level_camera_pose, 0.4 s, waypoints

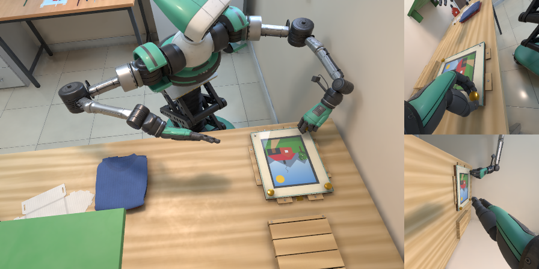R -82 733 407, 34 64 -69, 90 -1 43, 30, tips 55 104 74, 27 144 97, 5 153 102, -18 145 97, -40 123 85. L 387 884 622, 1 100 0, 83 -1 56, 16, tips 15 -29 124, 24 -62 125, 6 -59 125, -10 -43 56, -22 -42 51. Base. Camera 922, -5 82 57, 100 6 0
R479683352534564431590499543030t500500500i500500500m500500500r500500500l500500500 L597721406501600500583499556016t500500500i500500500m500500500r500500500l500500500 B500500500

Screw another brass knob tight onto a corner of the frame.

Rr500499500l500501499 L597722406501600501575499566017t500501500i500499500m500499500
